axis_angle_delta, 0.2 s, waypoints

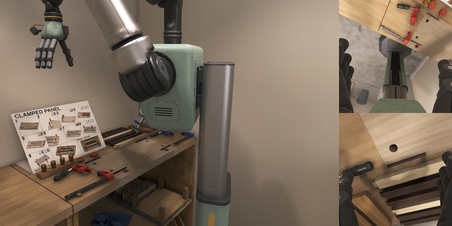R 350 -548 947, 5 -3 -100, 62 78 1, 126, tips 0 -75 145, 23 74 147, 0 74 147, -23 74 147. L 486 38 1369, 0 0 -100, 0 -100 0, 126, tips 0 76 145, 23 -74 147, 0 -74 147, -23 -74 147. Base. Camera -138 833 1413, 23 -94 -24, -97 -24 1

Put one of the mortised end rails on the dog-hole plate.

right position: -0.1 0.1 0.1; rotation: -0.56 -0.82 -0.13 0.2; middle: 0.0 0.0 0.0; ring: 0.0 0.0 0.0
left position: -0.1 0.2 0.1; rotation: -0.31 -0.95 0.00 0.1
base: 0.6 -1.5 1.7
